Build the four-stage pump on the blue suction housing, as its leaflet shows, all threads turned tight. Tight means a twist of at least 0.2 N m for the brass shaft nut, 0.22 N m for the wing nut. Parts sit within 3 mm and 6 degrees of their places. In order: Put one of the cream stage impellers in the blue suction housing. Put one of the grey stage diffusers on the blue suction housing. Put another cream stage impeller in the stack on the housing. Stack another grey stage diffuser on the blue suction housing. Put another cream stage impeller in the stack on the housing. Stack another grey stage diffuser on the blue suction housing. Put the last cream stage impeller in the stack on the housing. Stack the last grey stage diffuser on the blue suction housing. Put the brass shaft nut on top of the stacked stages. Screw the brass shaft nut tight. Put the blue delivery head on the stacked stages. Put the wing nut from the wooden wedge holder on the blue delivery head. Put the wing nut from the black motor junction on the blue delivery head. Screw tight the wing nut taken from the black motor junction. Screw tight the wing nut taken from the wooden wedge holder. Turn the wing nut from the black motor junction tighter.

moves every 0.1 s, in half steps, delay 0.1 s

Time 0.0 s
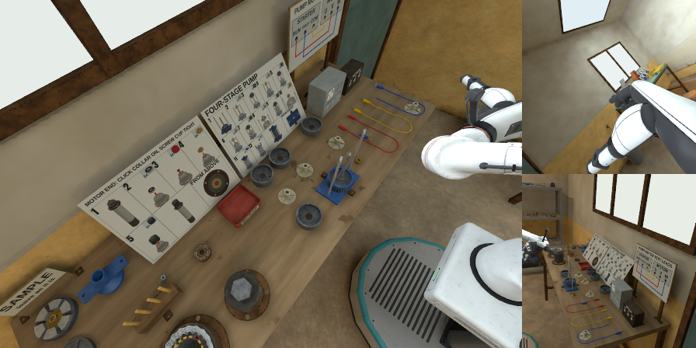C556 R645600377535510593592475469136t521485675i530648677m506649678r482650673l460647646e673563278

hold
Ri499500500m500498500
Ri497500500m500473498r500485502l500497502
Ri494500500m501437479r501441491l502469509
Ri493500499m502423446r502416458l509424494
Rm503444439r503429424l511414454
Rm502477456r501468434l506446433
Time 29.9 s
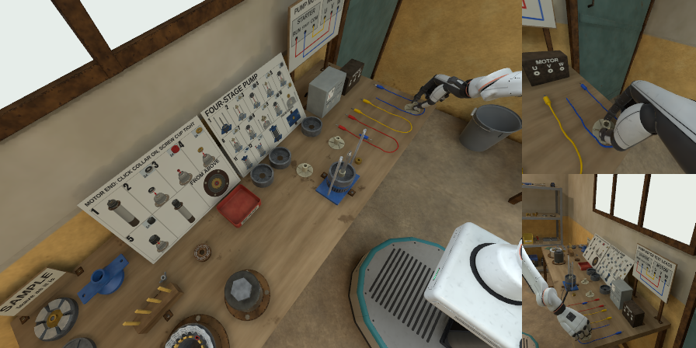C556 R659691456460591513522495597005t522546676i523583678m509562596r486557586l470557578e670576331

hold
R497496496m500500496r500501496l500501497
hold
R499498497m500501497r499502498l500501498
hold
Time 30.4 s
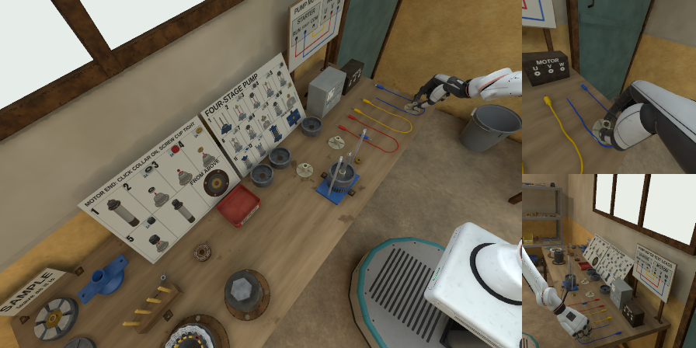C556 R658691456460591513522495597005t522546676i523583678m509562590r486559581l469559573e670576330

Rm500502499r499502499
R500496500
R502496505
R503494508
R503494508
R502482505
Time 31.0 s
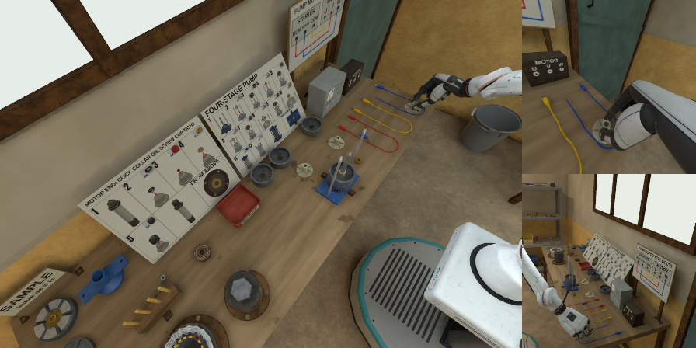C556 R659690457460591513522495598006t522546676i523583678m509564589r486560580l469559573e670576331

R496460498
R486438487
R472422471500502500500
R461416460
R458412458500502500500
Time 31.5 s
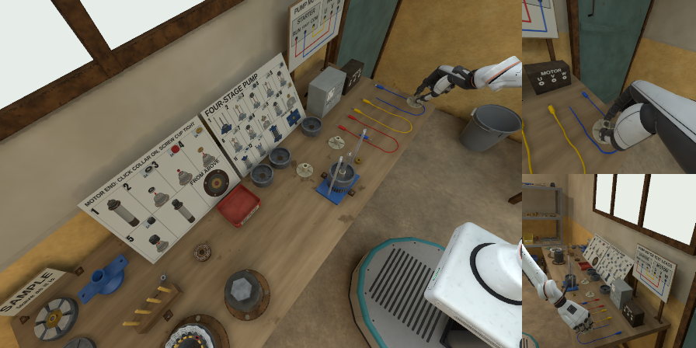C556 R656679455460591514523495597006t521546676i523584678m509564589r486560580l469559573e668572324

R458412458
R456412457
R456412457497500501500
R456410457
R455414455498502499500t503520494r500501499
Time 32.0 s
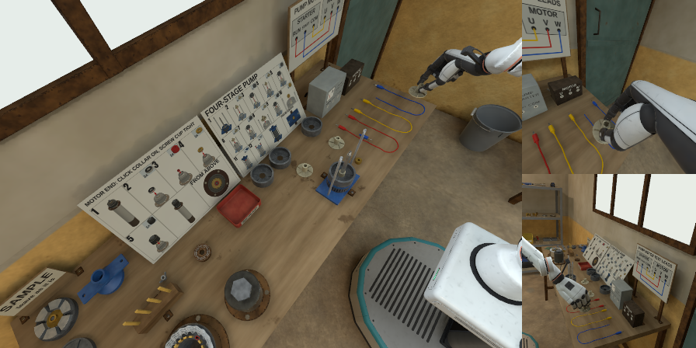C556 R644655444460590515525495597006t521546676i523583678m509564589r486560580l469559573e664565304

R451418453
R445422448500500500500
R440430443499502502500
R436440439
R433450435497502501500
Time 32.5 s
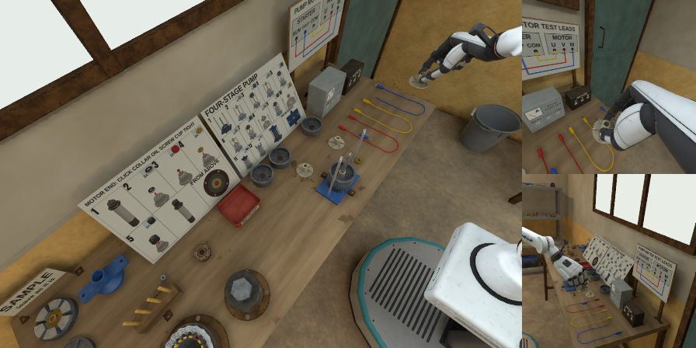C556 R631634432461590517527494596006t522547676i523584678m509564589r486561580l469559573e663562286

R428460431
R424472427497502501500
R423482429
R422490426497502501500
R422496426497502501500
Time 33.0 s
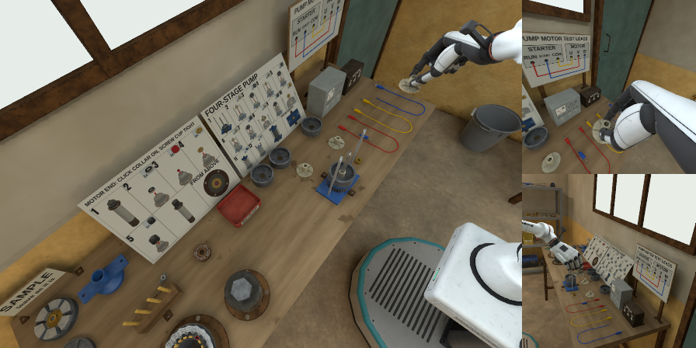C556 R612625414461591518530494595006t522547676i523584678m509564589r486561580l469559573e668563273

R422500426497502501500
R419502427
R421502428497502501500
R422502426
R422502426497502501500
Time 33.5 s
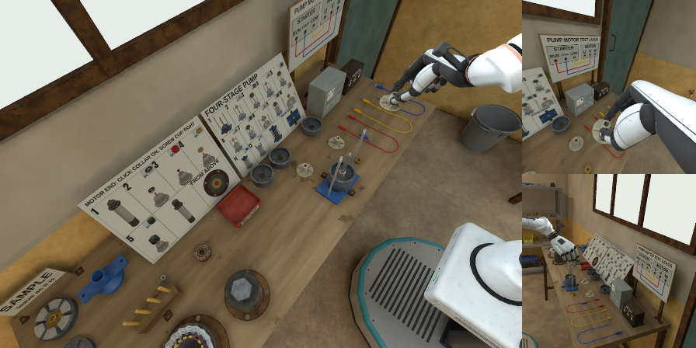C556 R591624394462591520534494594006t522547676i523584678m509564589r486561580l469559573e675564270

R422502426t504519494
R422502426496500500500
R422502426496502500500
R422504426
R430518436497502501500
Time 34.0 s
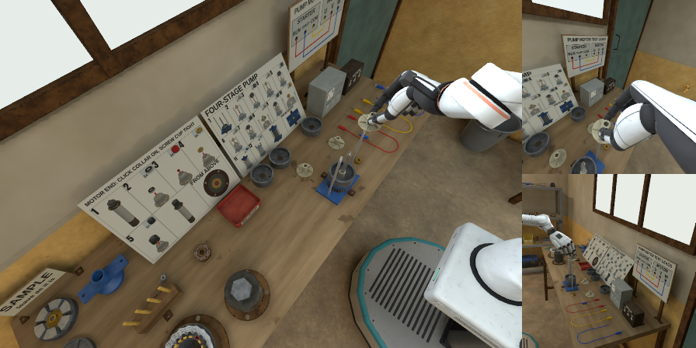C556 R571624375463591521538494592006t523547676i523584678m509564589r486561580l469559573e675563276

R452548456
R473568477496500500500
R491564491495500502500
R499542497
R503520499
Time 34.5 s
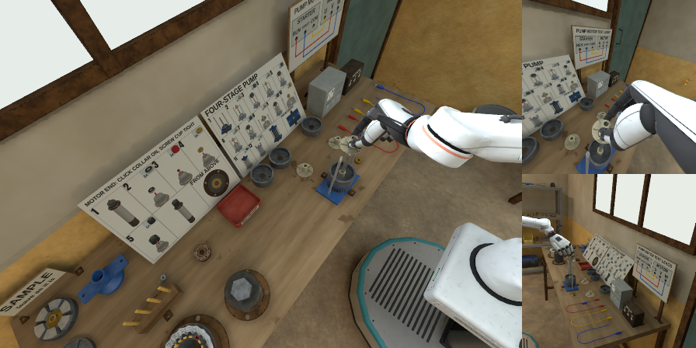C556 R560635365464591521540495591006t523547676i523584678m509564589r486561580l469559573e669562281

hold
hold
hold
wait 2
R504500502
hold
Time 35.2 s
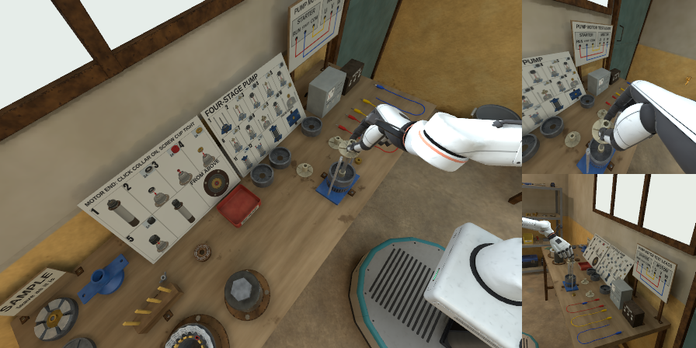C556 R560638364463591520540496592006t523547676i523584678m509564589r486561580l469559573e669562281

hold
hold
R503500499501496498500
R504504500503486495500
R507506499503482495500
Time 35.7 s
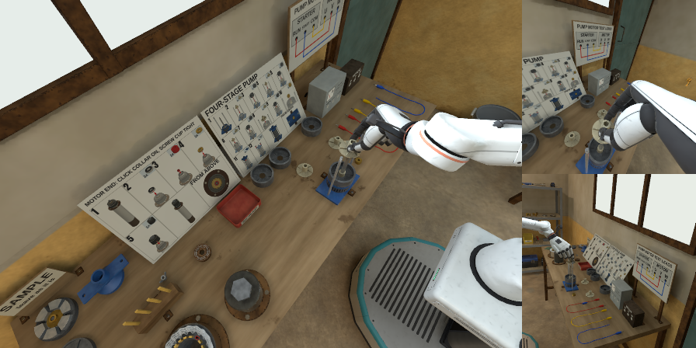C556 R560638364464591520537495593006t523547676i523584678m509564589r486561580l469559573e669562281

R507508499502488496500
R504508500
R502512501t501519494i502481493
R502512501
R502510501
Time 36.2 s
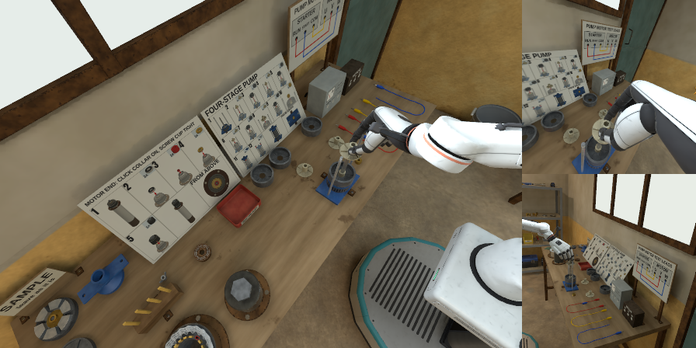C556 R561641364465592518530493595006t523547676i523584678m509564589r486561580l469559573e671563280

R502508501
R502510501
R502510501
R502510501
R503512499
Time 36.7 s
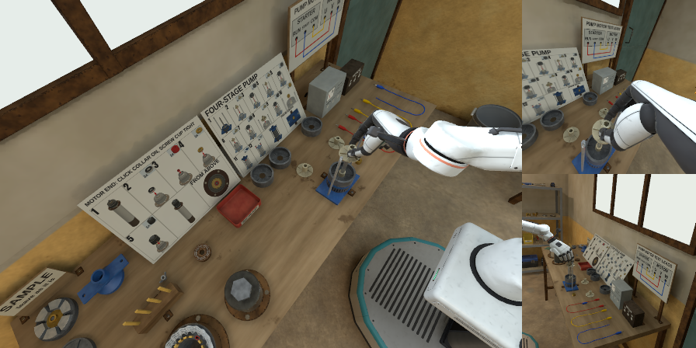C556 R561644364465592518530493595006t523546676i522583678m509564589r486561580l469559573e670563281

R502512501
hold
hold
R502502501
R502522501
